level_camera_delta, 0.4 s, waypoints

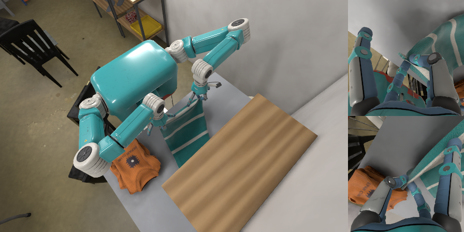R -117 775 312, -1 100 -2, 62 -1 -78, 0, tips 0 -2 123, 85 0 118, 0 11 121, -75 0 122. L 82 774 473, 0 100 -1, 66 -1 -75, 1, tips 0 17 121, 76 0 122, 0 3 122, -76 0 122. Base. Camera 949, -6 90 42, 100 7 0

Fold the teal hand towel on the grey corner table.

R492447501500494500501t500528475i501500500m500463468 L488445508501499501499t500474483i500500500m500535461r501500500 B500500500
